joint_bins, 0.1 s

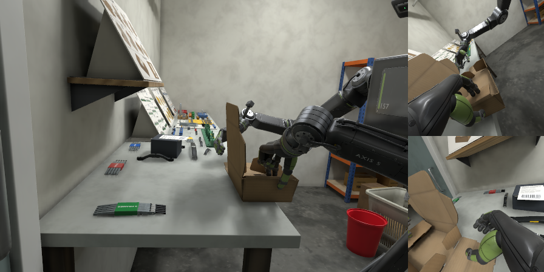R joints 28 37 -17 83 89 -57 10, 555 -197 920, -7 80 -59, 99 12 4, 50, tips 15 14 124, 21 79 125, 4 79 125, -12 80 122, -28 82 109. L joints 44 37 -41 92 92 -70 -50, 481 97 915, 3 -24 -97, -11 96 -25, 38, tips 15 -21 124, 24 -73 126, 6 -75 126, -10 -41 66, -21 -39 59. Torso joints 435. Base. Camera 722 729 1144, -7 -98 -19, -100 6 5

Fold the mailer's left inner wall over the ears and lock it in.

129 131 127 132 128 124 120 133 128 128 128 128 128 128 128 128 128 128 128 128 128 128 128 128 128 128 128 128 128 128 92 128 128 128 128 128 128 128 129 127 128 128 128 128 128 128 128 128 128 128
